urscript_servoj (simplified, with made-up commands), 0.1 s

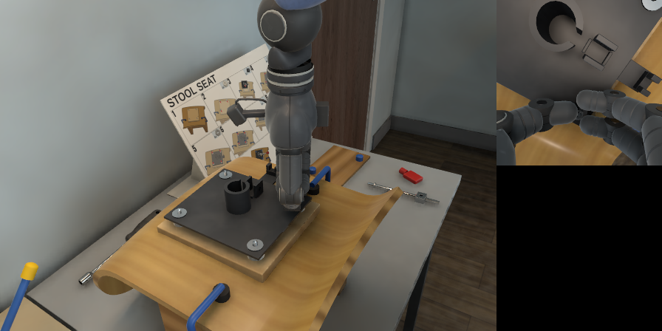R joints 13 131 -23 133 -57 24 -119, 409 -592 231, 0 0 -100, -40 -92 0, 0, tips 0 -13 159, 15 6 158, -15 12 161. Torso joints 599. Base. Camera 601 -107 625, -21 -81 -54, -95 29 -7
servoj([0.2233, 2.2911, -0.4057, 2.3219, -0.9911, 0.4251, -2.0838])
rq_move(255)
set_thumb([0.000, -0.013, 0.159])
set_index([0.015, 0.006, 0.158])
set_middle([-0.015, 0.012, 0.161])
set_torso([0.599])
set_base([0.000, 0.000, 0.0000])

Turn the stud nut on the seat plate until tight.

servoj([0.2362, 2.2753, -0.4062, 2.3189, -1.0189, 0.4216, -1.6643])
set_thumb([0.000, -0.009, 0.156])
set_middle([-0.015, 0.007, 0.158])
set_base([0.000, 0.000, 0.0001])
